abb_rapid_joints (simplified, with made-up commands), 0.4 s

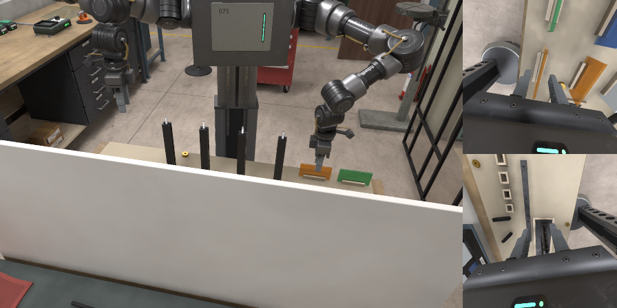R joints 131 56 -125 128 -77 17 67, 409 -380 1185, 0 0 -100, -100 0 0, 40. L joints 89 38 -123 116 -60 -15 61, 419 272 941, 0 0 -100, 97 -24 0, 36. Torso joints 886. Base. Camera 1350 -84 1722, -79 3 -62, 3 100 1
T_ROB_R: MoveAbsJ [130.6,56.0,-125.0,127.6,-77.1,17.0,66.9], v10, fine, tool0;
T_ROB_R: g_MoveTo 39.8;
T_ROB_L: MoveAbsJ [88.5,37.6,-122.7,115.8,-59.6,-14.8,60.7], v10, fine, tool0;
T_ROB_L: g_MoveTo 36.3;
Set_torso [885.7];
Set_base [0.0,0.0,0.0];

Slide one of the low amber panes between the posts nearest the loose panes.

T_ROB_R: MoveAbsJ [130.5,56.0,-125.0,127.6,-77.1,17.0,66.8], v10, fine, tool0;
T_ROB_L: MoveAbsJ [86.8,37.4,-122.8,114.3,-58.5,-15.8,59.5], v40, fine, tool0;
